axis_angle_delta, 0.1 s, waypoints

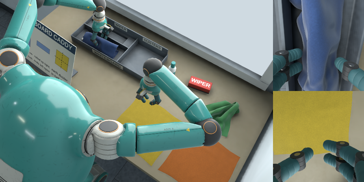R 380 -192 149, -1 0 -100, 0 100 0, 14, tips 0 -16 146, 12 15 147, -12 15 147. L 572 259 50, -6 0 -100, -100 -4 6, 48, tips 0 33 145, 12 -32 146, -12 -32 146. Base. Camera -186 -517 1264, 44 30 -85, 60 -80 3

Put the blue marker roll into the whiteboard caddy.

right position: 0.1 0.0 0.0; gripper: 1.4; thumb: 0.0 0.0 0.0; index: 0.0 0.0 0.0; middle: 0.0 0.0 0.0
left position: -0.1 0.0 0.1; rotation: -0.16 -0.99 0.04 0.8; gripper: 5.3; thumb: 0.0 0.0 0.0; index: 0.0 -0.5 0.1; middle: 0.0 -0.5 0.1
base: 0.0 0.0 0.0
